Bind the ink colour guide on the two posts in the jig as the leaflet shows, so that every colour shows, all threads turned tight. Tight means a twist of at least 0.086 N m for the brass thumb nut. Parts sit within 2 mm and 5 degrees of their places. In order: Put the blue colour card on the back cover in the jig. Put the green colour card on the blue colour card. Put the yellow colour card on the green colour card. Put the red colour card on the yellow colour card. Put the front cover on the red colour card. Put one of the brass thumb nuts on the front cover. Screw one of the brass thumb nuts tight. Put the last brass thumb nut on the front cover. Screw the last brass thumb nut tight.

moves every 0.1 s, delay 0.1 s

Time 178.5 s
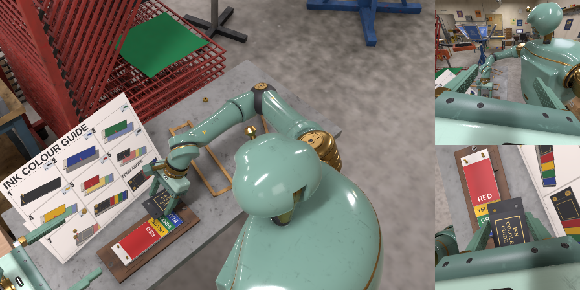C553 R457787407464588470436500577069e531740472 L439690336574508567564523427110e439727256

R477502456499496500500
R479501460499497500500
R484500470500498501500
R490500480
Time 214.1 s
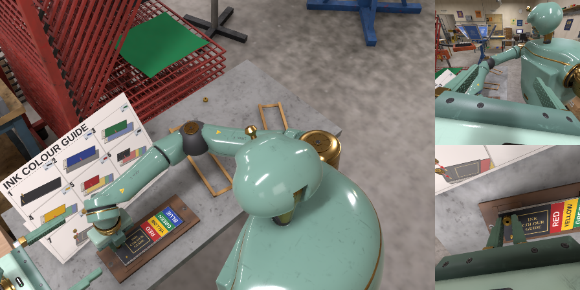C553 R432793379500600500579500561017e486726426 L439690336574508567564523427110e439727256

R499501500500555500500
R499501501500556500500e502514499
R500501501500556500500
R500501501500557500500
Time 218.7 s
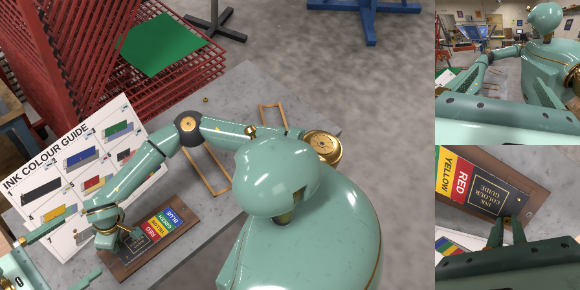C553 R431793379500600500488500401017e484713423 L439690336574508567564523427110e439727256

hold
hold
R500499499500501501500
hold
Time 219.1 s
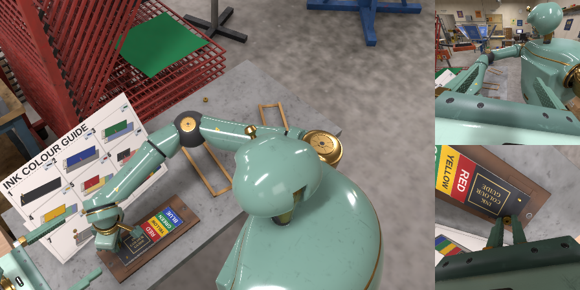C553 R431793379501600500492500400017e484714423 L439690336574508567564523427110e439727256

hold
R500499499500513500500
R500500499500527500500e500505501
R500500499500541500500
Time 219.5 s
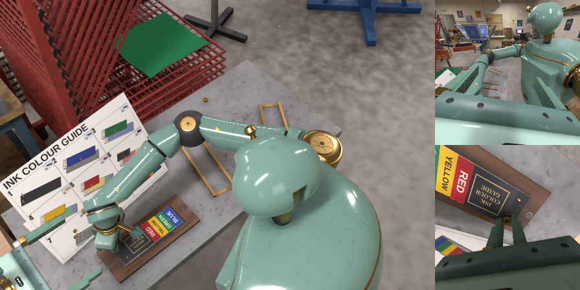C553 R431793379500600500485500401017e484713423 L439690336574508567564523427110e439727256

R500500499499551500500
R500500498499555500500
R500500498499556500500
R500500498499555501500
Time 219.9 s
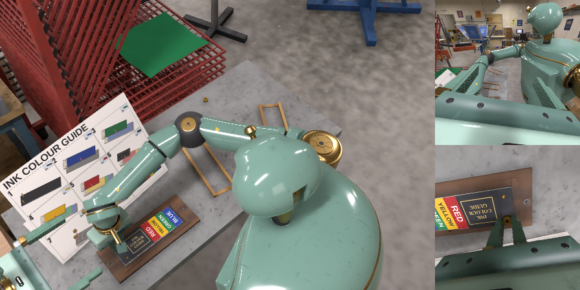C553 R431793380501600500432501426017e484715424 L439690336574508567564523427110e439727256

R499500498499556501500
R499500498499556500500e501509502
R499500498499556500500
R498500498500557501500
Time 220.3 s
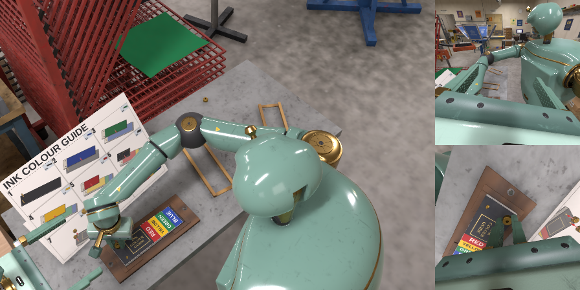C553 R432793380501600500400501509017e484718425 L439690336574508567564523427110e439727256

R498500498500556501500
R498500498500556501500
R498500499499556501500
R498500499499556501500
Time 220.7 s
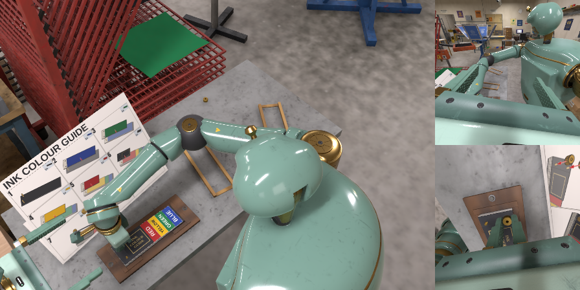C553 R432793379501600500439500579017e485720425 L439690336574508567564523427110e439727256

R498501499500556501500
R498501499500556501500e502512501
R498501500500556501500
R498501500499556500500
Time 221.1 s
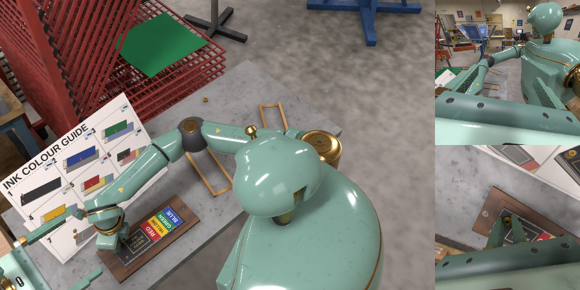C553 R432793379500600500516500599017e485723426 L439690336574508567564523427110e439727256

R498501500499557500500
R498501500500556500500
R498501500500555501500
R499501501500551501500
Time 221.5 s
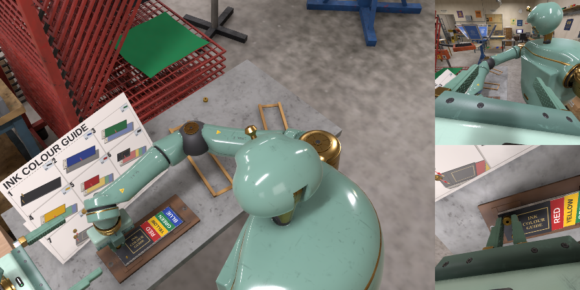C553 R432793379501600500584500555017e486727426 L439690336574508567564523427110e439727256

R499501501500547500500
R499501501500543500500
R500501500500539500500
R500501500500528500500
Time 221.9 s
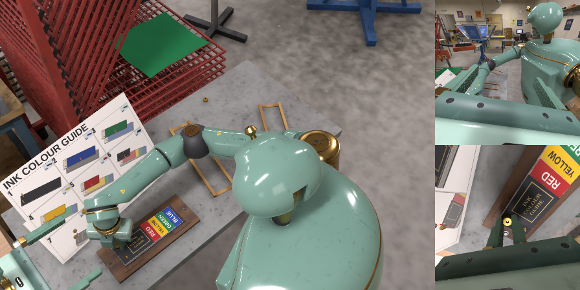C553 R431793379500600500599500489017e486730426 L439690336574508567564523427110e439727256

R500500500500497500500
hold
hold
hold
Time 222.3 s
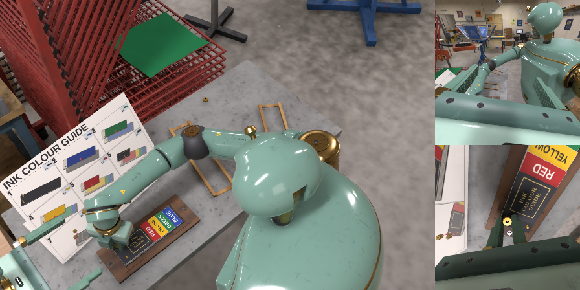C553 R431793379500600500598500478017e486731426 L439690336574508567564523427110e439727256

hold
R500500501500500500515
hold
hold
R501499499
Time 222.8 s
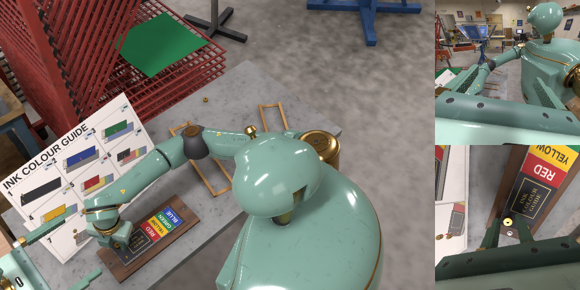C553 R431793379500600500598500478032e486731426 L438690336574508567564523427110e439727256

hold
hold
hold
R500489500501497501500
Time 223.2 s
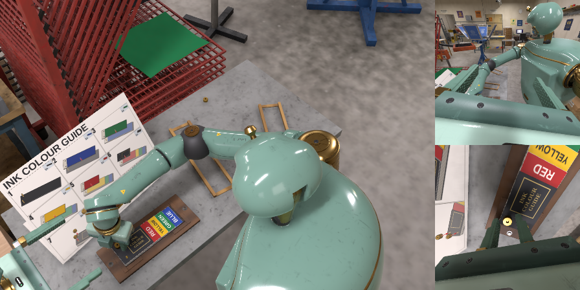C553 R431793379500600500598500478032e486731426 L439690336574508567564523427110e439727256

R502477502502494501500
R507471512502489501500
R514472524503485502503
R521483537503484502500
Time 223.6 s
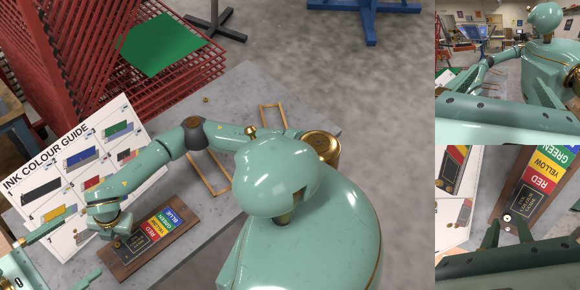C553 R433783382498600502600502490032e486725429 L438690336574508567564523427110e439727256

R526495544503485502500
R528501548504485502500
R528502548504485501500
R528502548503486501500
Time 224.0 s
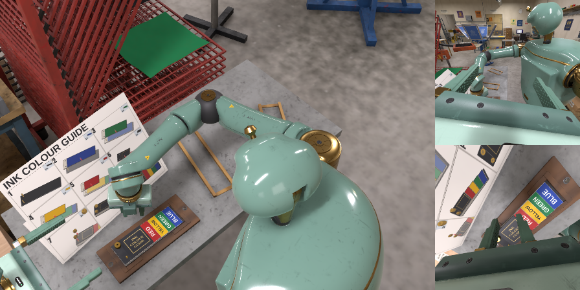C553 R443781401493600507599506514035e496720448 L438690336574508567564523427110e439727256

R528502548503486501503
R527502549504485502500
R527502549504485502500
R526503549504486501500
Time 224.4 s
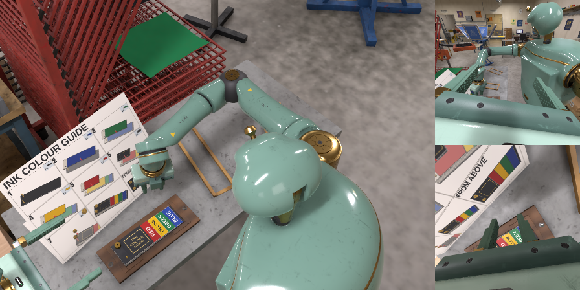C553 R455782422488599509593508535038e511718465 L438690336574508567564523427110e439727256

R525502550504486501500
R524502550503485502500
R523502550503485502500
R522502551504486502500
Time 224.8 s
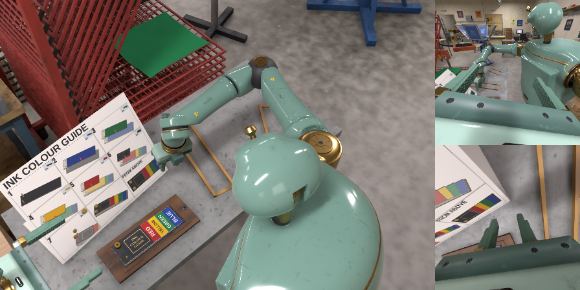C553 R465783443483598511583509555038e531716476 L438690336574508567564523427110e439727256

R520502551504486502503
R519502550504486502500
R519502551504486502500
R518501552504485502500
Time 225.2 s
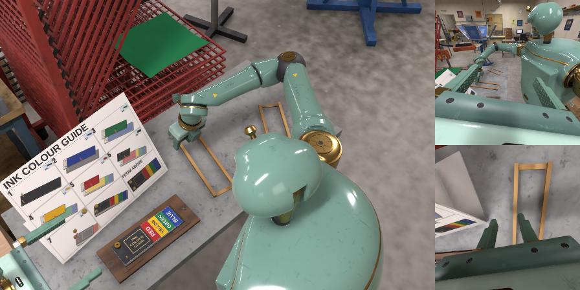C553 R473784465477597512569507572041e551716481 L438690336574508567564523427110e439727256

R517501552503485501500
R516501552503486502500
R515502553504486502503
R515501553504485502500
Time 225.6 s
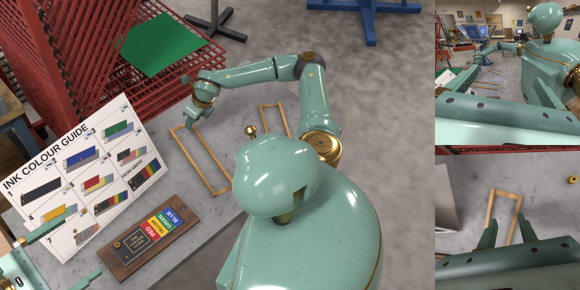C553 R479785485473596510554506584041e565717482 L439690336574508567564523427110e439727256

R514501552504485502500
R515501552504485503500
R515503550504486502500e501499500
R514509544502489498500
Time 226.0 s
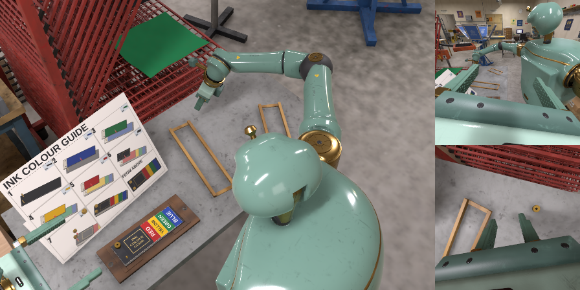C553 R486786511467594508531503595044e570717481 L439690336574508567564523427110e439727256

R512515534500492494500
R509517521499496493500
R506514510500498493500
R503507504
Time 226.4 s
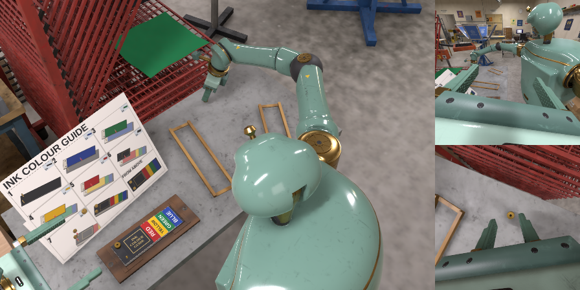C553 R490791523473596505522501598044e564718482 L438690336574508567564523427110e439727256

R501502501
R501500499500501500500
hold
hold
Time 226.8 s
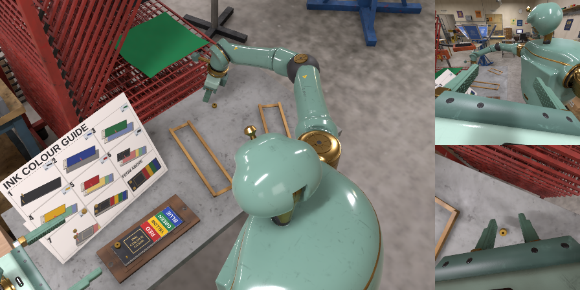C553 R491794524476597505522500598044e561719482 L439690336574508567564523427110e439727256

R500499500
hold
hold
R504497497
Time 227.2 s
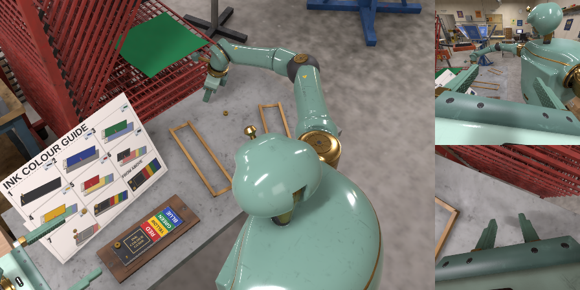C553 R491793524476597505522500598044e561719482 L439690336574508567564523427110e439727256

R509495493
R514497489
R517501486
R514503487
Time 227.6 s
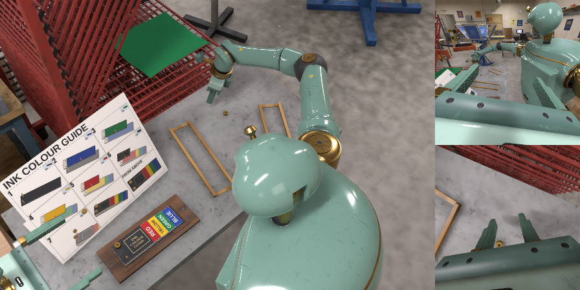C553 R495792521476597505522500598044e567718481 L439690336574508567564523427110e439727256

R510502491
R505501496
hold
hold
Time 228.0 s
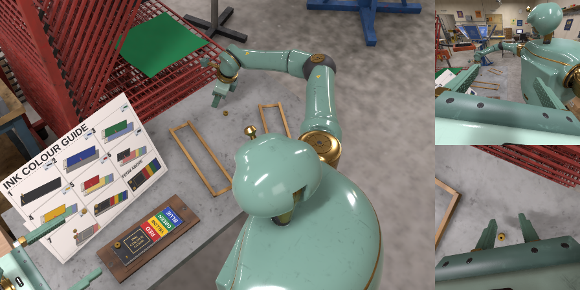C553 R499793518476597505522500598044e572718481 L439690336574508567564523427110e439727256

hold
R506496495
R512494490
R518497485
R521502481
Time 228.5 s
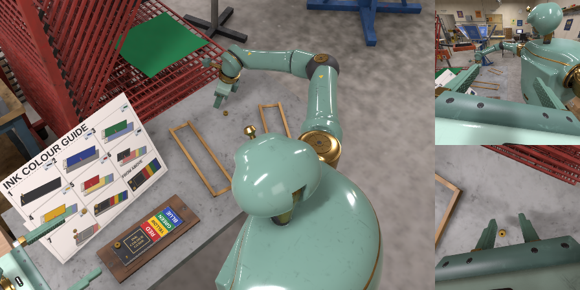C553 R501792516476597505522500598044e576718480 L438690336574508567564523427110e439727256

R518504483
R512503489
R506502495
hold
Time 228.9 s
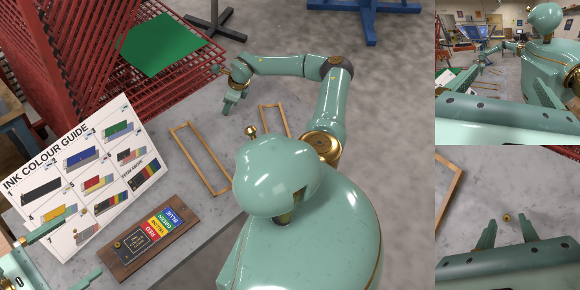C553 R508793509476597506522500598044e585717478 L439690336574508567564523427110e439727256

hold
hold
R500501499499500496500
R500503499498500492500
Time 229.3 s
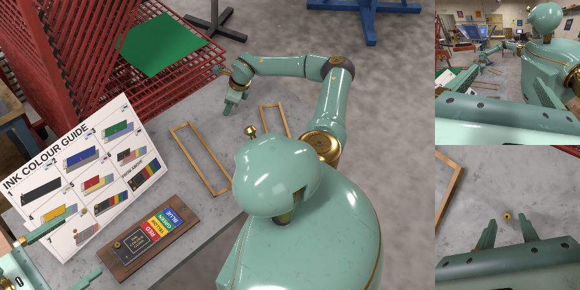C553 R509794509477597505522500598044e585717477 L439690336574508567564523427110e439727256

R498505500497500488500
R498507500497500486500
R498507500497500488500
R499506499498500491500
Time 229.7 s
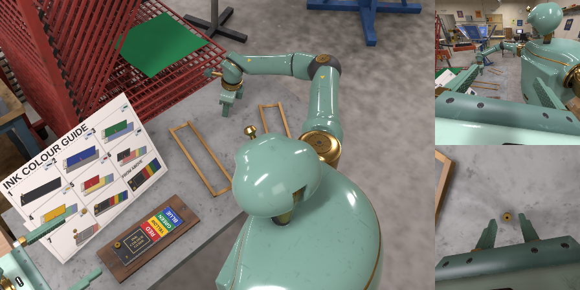C553 R508796509494600501522500598044e576718480 L439690336574508567564523427110e439727256

R500509499
R500511500
R501508500
R501502500500500500500
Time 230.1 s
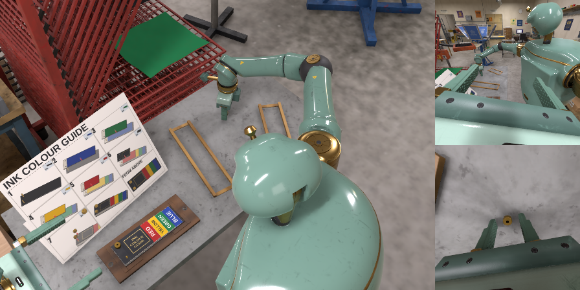C553 R508800509500600500522500598044e570719481 L439690336574508567564523427110e439727256

hold
R500499500500500500460
R500499500500500500460
R500499500500500500476
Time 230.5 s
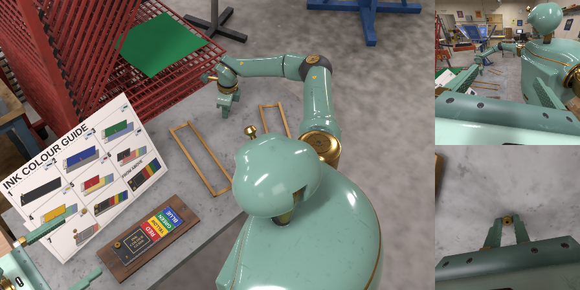C553 R508800509500600500522500598017e570719481 L439690336574508567564523427110e439727256

hold
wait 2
R500491499500496500500
R500481499500492500500e503491500
R499472497500488500500
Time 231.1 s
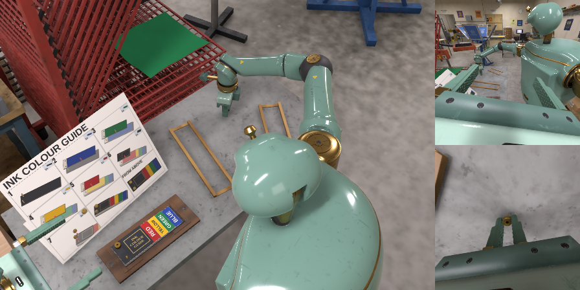C553 R508798509500600500518500598017e570719481 L439690336574508567564523427110e439727256

R497469492500484500500
R492475483500482500500
R486483475500482499500
R482492467500482499500
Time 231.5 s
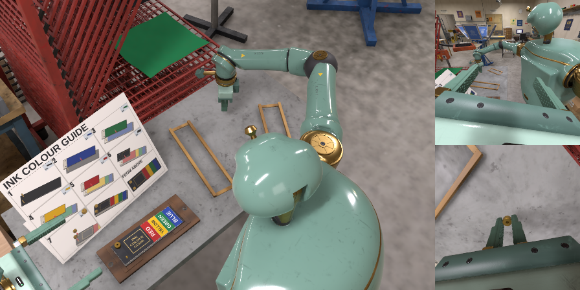C553 R505787504499600500494500600017e573715481 L439690336574508567564523427110e439727256

R479497462499481500500
R479499460499481500500
R479499460500482500500
R478499460500482500500
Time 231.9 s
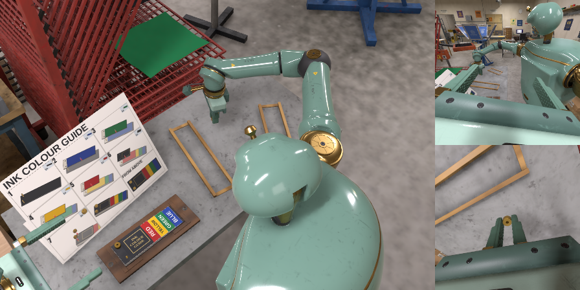C553 R497785488500600500467500594017e568714481 L439690336574508567564523427110e439727256

R478499460499482500500
R479499460499481500500e475496500
R479499460500481500500e474495500
R478499460500481501500e472496499
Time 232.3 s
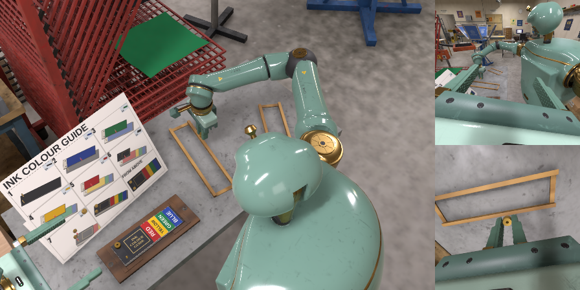C553 R488785472501600500445501584017e559714482 L439690336574508567564523427110e439727256

R478500460500482500500
R479499460500482500500
R480500460499482500500
R479500461499481500500
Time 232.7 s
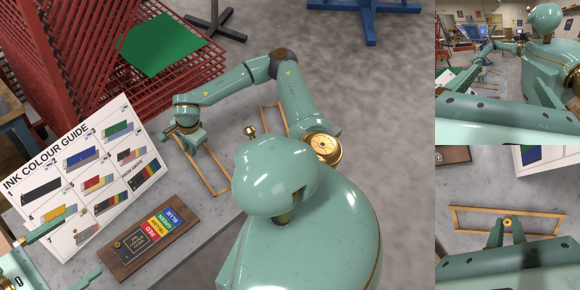C553 R478785453501600500422500562017e545712480 L439690336574508567564523427110e438727256

R479500461500481500500
R480500463500482501500
R481500465499482501500
R482500466499481500500
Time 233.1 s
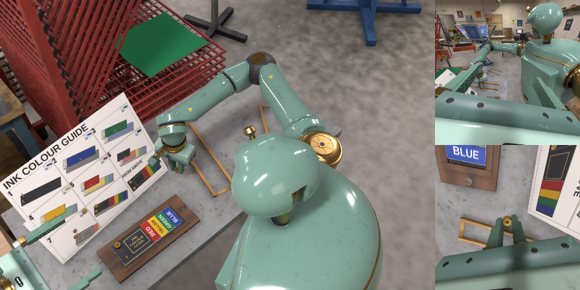C553 R469785436500600500408500538017e530712476 L438690336574508567564523427110e438727256

R483501467500482500500
R482501467500482501500
R482501466500481501500
R482500466500481500500
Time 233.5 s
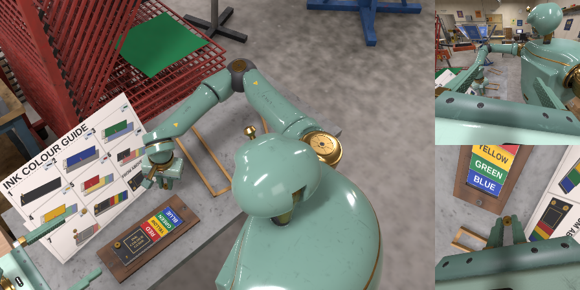C553 R462786422500600500401500511017e517712469 L439690336574508567564523427110e438727256

R483501466500482500500
R483501467500482501500
R482501467500481501500
R482501467500481500500
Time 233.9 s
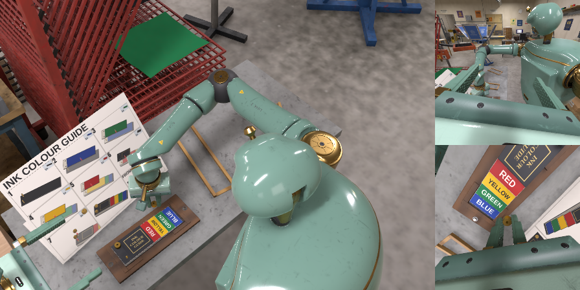C553 R454787408500600500401500483017e504712459 L439690336574508567564523427110e438727256

R482501466499481500500
R482501466499482501500
R483501466500482501500
R483501467500481500500
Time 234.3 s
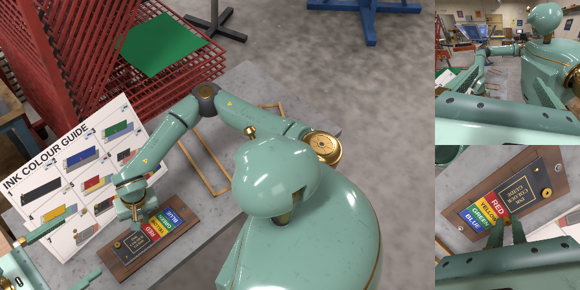C553 R446787393501600500410500457017e494712447 L439690336574508567564523427110e438727256

R482501467500481500500
R483502468500483501500
R485502471500484501500
R489501478500487501500
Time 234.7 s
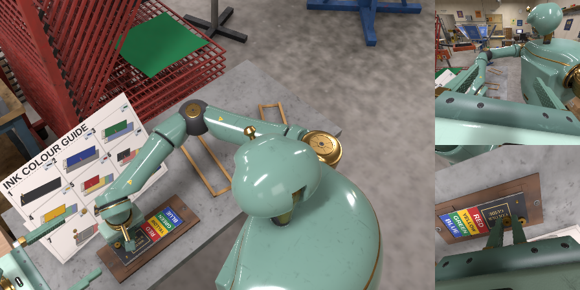C553 R439788379501600501425501434017e487713432 L438690336574508567564523427110e438727256

R493500485499492501500
R497499493
R499499498500499500500
hold
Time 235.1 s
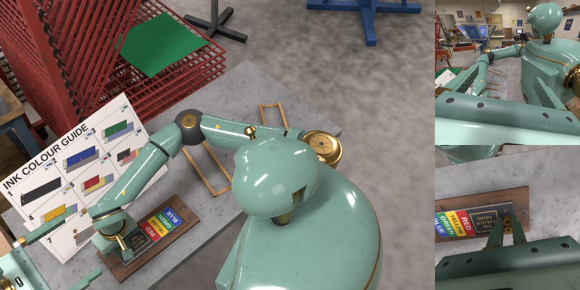C553 R436788373500600500432500427017e484714425 L439690336574508567564523427110e438727256

hold
hold
R502501499
R504502498
R505502497
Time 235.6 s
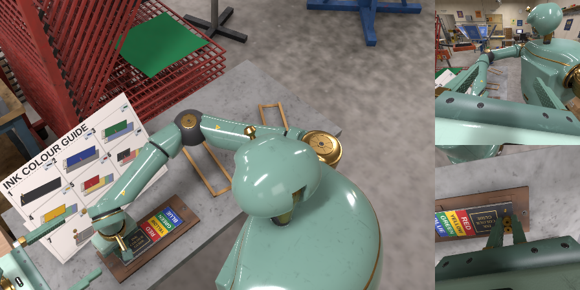C553 R436789373500600500432500426017e484714424 L439690336574508567564523427110e439727256

R505502497
R504503497
R504504498
R503504498
